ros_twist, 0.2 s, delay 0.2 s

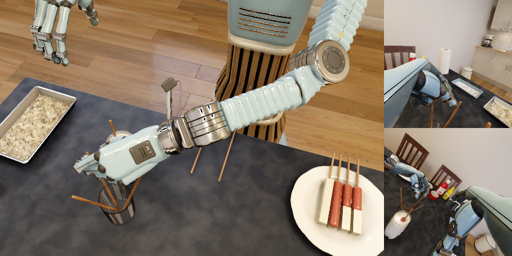R 498 -338 374, 0 0 -100, 100 0 0, 108, tips 16 23 126, 25 155 127, 7 155 127, -11 156 122, -28 156 103. L 674 -236 241, -32 -66 -68, -86 50 -9, 6, tips 17 -67 128, 17 -109 128, 7 -71 82, -9 -63 71, -21 -61 62. Camera 947 61 804, -57 -19 -80, -32 95 0

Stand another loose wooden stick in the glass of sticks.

right_twist: {linear: {x: 0.001, y: 0.002, z: 0.000}, angular: {x: 0.00, y: 0.00, z: 0.00}}
right_gripper: {position: 0.108}
right_thumb: {thumb_x: 0.000, thumb_y: 0.000, thumb_z: 0.000}
right_index: {index_x: 0.000, index_y: 0.000, index_z: 0.000}
right_middle: {middle_x: 0.000, middle_y: 0.000, middle_z: 0.000}
right_ring: {ring_x: 0.000, ring_y: 0.000, ring_z: 0.000}
right_little: {little_x: 0.000, little_y: 0.000, little_z: 0.000}
left_twist: {linear: {x: -0.134, y: 0.141, z: -0.048}, angular: {x: 0.30, y: -0.49, z: -0.34}}
left_gripper: {position: 0.003}
left_thumb: {thumb_x: 0.000, thumb_y: 0.000, thumb_z: 0.000}
left_index: {index_x: 0.000, index_y: 0.000, index_z: 0.000}
left_middle: {middle_x: 0.000, middle_y: 0.000, middle_z: 0.000}
left_ring: {ring_x: 0.000, ring_y: 0.000, ring_z: 0.000}
left_little: {little_x: 0.000, little_y: 0.000, little_z: 0.000}
